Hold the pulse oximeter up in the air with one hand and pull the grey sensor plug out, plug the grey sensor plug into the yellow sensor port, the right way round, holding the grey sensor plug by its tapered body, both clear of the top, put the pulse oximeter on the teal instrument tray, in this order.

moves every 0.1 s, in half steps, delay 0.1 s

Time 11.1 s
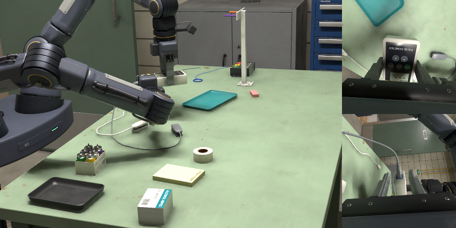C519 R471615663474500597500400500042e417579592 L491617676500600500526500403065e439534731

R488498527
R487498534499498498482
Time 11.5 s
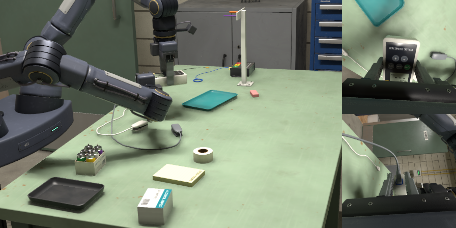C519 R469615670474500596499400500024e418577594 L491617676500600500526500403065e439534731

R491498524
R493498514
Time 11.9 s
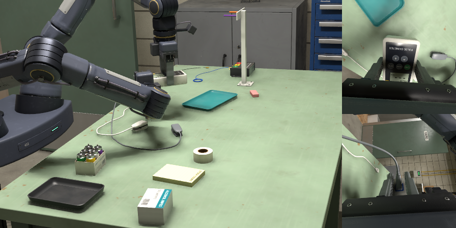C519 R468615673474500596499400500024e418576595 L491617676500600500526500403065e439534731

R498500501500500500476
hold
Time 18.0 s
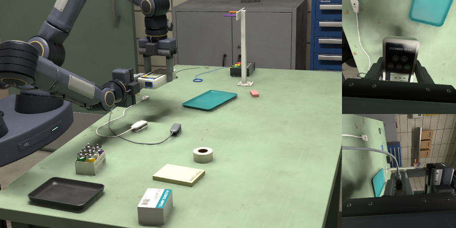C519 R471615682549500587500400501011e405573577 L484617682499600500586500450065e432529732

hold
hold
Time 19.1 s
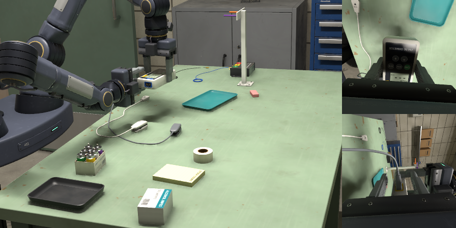C519 R471615681550500587500400501057e403572575 L484617682499600500587500450065e432529732

R458496440 L498496501
R447486431 L502498504
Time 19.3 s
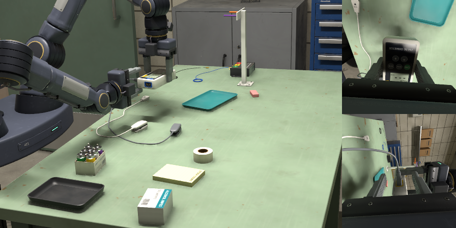C519 R467615676550500587500400501057e398570571 L484617682499600500587500450065e432529732

R443474431 L508498507500502500500
R444456439 L523502516
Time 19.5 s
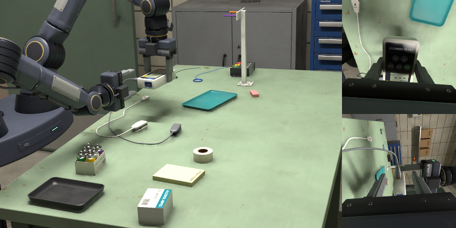C519 R462613668550500587500400501057e391565568 L485617682499600500587500450065e432529732

R449440450 L539504529500504500500
R459430466 L558512542500506500500
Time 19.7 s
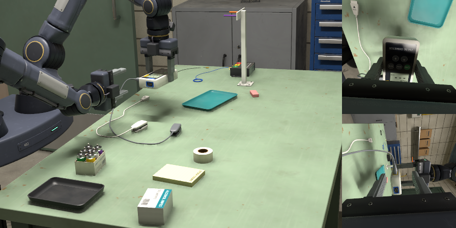C519 R456608662550501587500400501057e382558566 L488618684499600500586501449065e434530732

R468432482 L571518551500506500500
R479446492 L580526556500506500500
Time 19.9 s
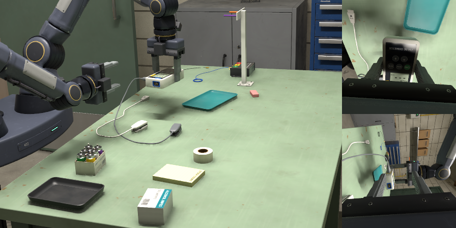C519 R452601659550501587500400501057e375551568 L494619689499600500585501447065e438533733

R488464497 L583532559499506498500
R493480499 L585538563499506498500
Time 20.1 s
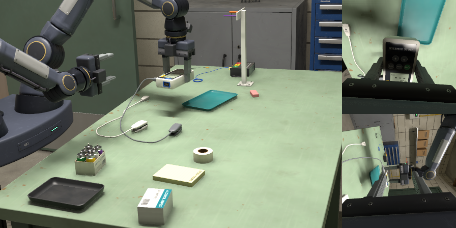C519 R451596658550501587500400501057e372548569 L503622695498600500584501445065e443537733

L582540560499506498500
L574544552502506499500
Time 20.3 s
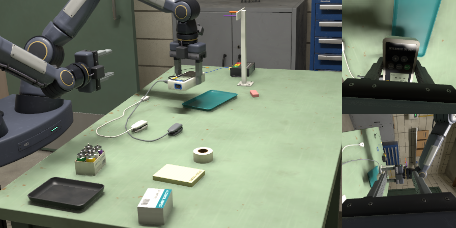C519 R450595658550501587500400501057e371547569 L512627701499600500582501443065e448542734

L563548544
L544546531499504498500
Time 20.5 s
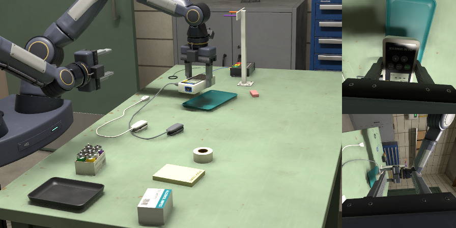C519 R450595658550501587500400501057e371547569 L520632706498600500581501442065e453548734

L527540521
R497498499 L510528509
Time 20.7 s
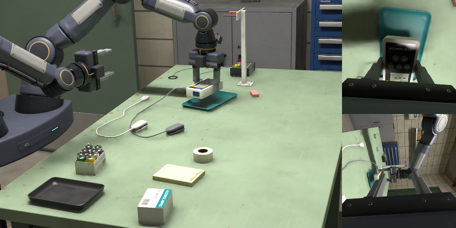C519 R450595658550500587500400501057e371547569 L524637709499600500581501441065e456552734

L501516502
L497508499
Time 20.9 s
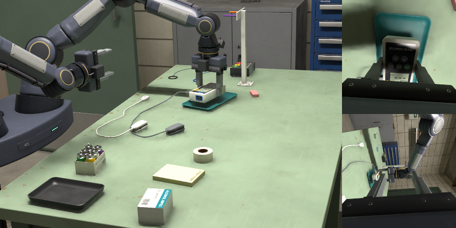C519 R450595658550500587500400501057e371547569 L525640710499600500581500441065e456553734

hold
hold
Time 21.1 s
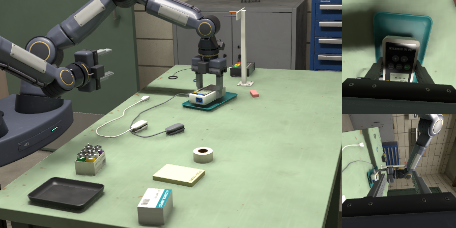C519 R450595658550500587500400501057e371547569 L525641710499600500581500441065e456553734

hold
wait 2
L497498499
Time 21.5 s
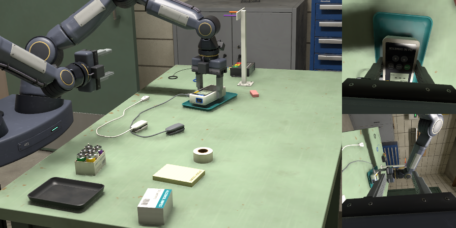C519 R450595658550500587500400501057e371547569 L525641710499600500581500441065e456553734

L497502499
L497506499
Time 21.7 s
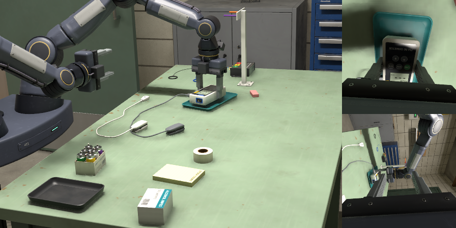C519 R450595658550500587500400501057e371547569 L525641710499600500580500441065e457553734

L500506500
L500506500
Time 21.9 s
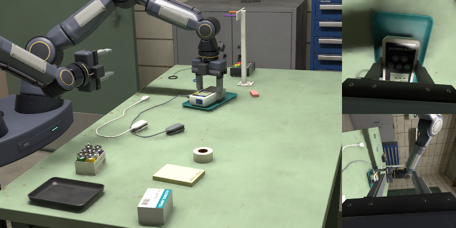C519 R450595658550500587500400501057e371547569 L525643710499600500581500441065e457554734

L498506501
L497506499
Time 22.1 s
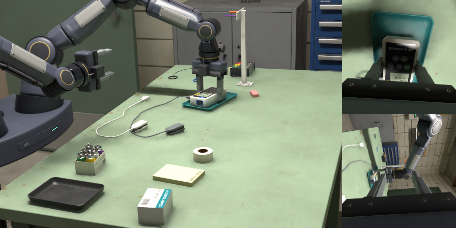C519 R450595658550500587500400501057e371547569 L525643710499600500581500441065e457554734

L497506499
L497496499
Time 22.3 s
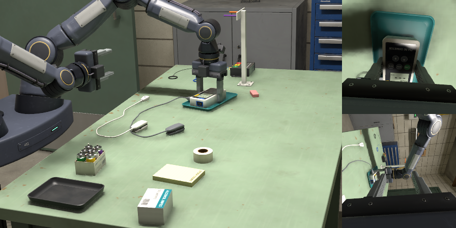C519 R450595658550500587500400501057e371547569 L525644710500600500581500441065e457555734

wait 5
L498498501502500499510
hold
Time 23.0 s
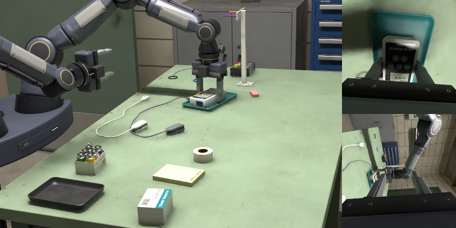C519 R450595658550500587500400501057e371547569 L525644710499600500581500441065e457554734

hold
hold
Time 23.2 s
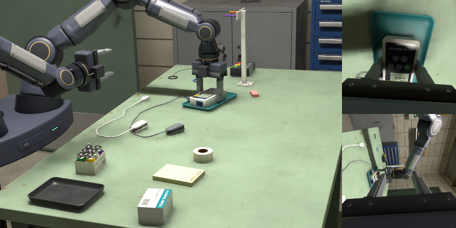C519 R450595658550500587500400501057e371547569 L525644710500600500581501441072e457554734

hold
L497492499
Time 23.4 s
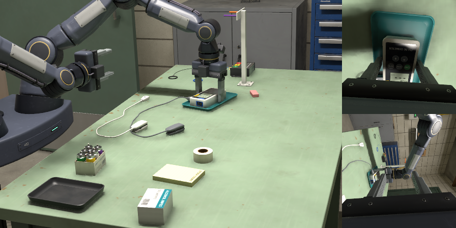C519 R450595658550500587500400501057e371547569 L525644710500600500581501441075e457554734

L497482499500500500507
L497466499
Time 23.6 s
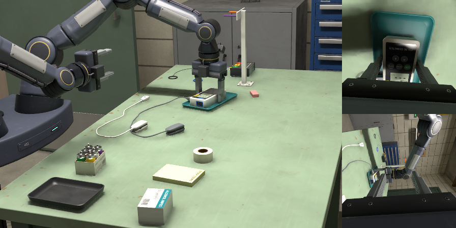C519 R450595658550500587500400501057e371547569 L525643710500600501581501441081e457554734

L498454501500500500509
L498434501
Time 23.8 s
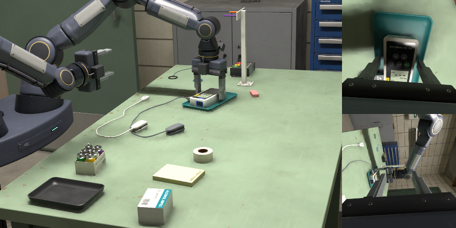C519 R450595658550500587500400501057e371547569 L525639710500600500581501441089e456552734

L498418501500500500508
L500406500
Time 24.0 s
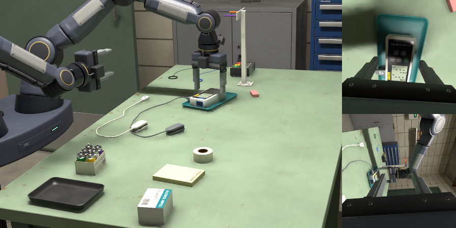C519 R450595658550500587500400501057e371547569 L525632710500600500581501441097e454549734

L497400499
L497408499
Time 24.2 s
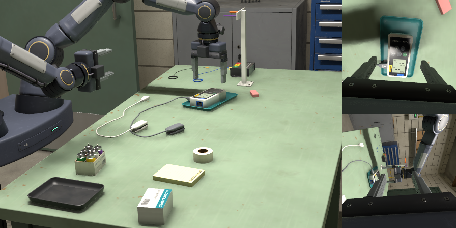C519 R450595658550500587500400501057e371547569 L525622710500600500581500441099e452547733

L498420501
L498442501
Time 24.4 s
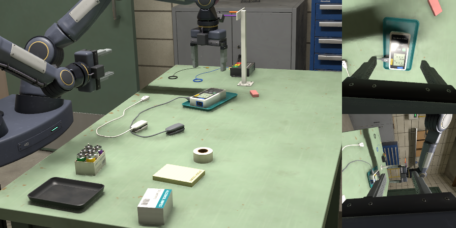C519 R450595658550500587500400501057e372547569 L525613710500600500581500441099e451545733

L498462501
L498482501
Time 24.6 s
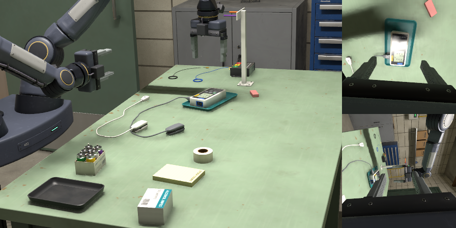C519 R450595658550500587500400501057e372547569 L525608710500600500581501441099e450545732

hold
hold
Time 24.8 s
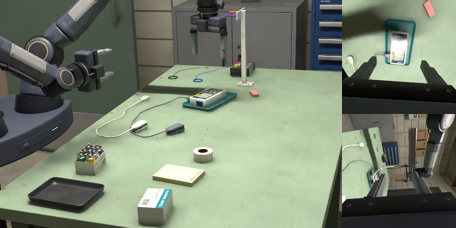C519 R450595658550500587500400501057e372547569 L526606710500600500581501441099e450545732

hold
hold
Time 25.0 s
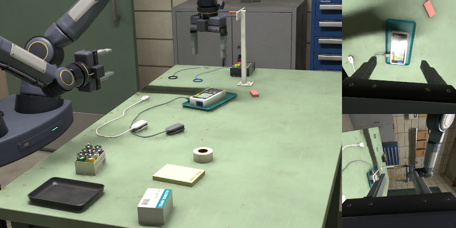C519 R450595658550500587500400501057e372547569 L526606710500600500581501441099e450545732

hold
hold
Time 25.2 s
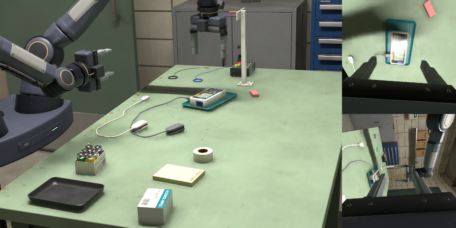C519 R450595658550500587500400501057e371547569 L526606710500600500581501441099e450545732

hold
hold
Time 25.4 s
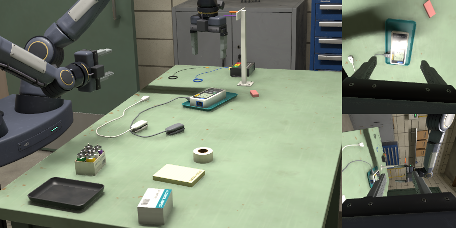C519 R450595658550500587500400501057e371547569 L526606710500600500581501441099e450545732

hold
hold
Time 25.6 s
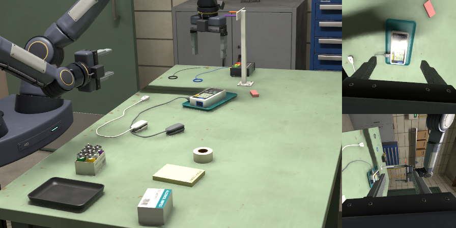C519 R450595658550500587500400501057e371547569 L526606710500600500581501441099e450545732

done
